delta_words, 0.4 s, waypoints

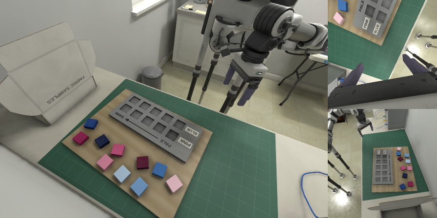R 269 348 388, -6 99 -10, -10 10 99, 110. Base. Camera 587, 4 76 64, 100 -6 0

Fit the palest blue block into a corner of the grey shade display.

R left 89 down 11 near 1 tipnear 11 ccw 21 tipleft 5 B500500500
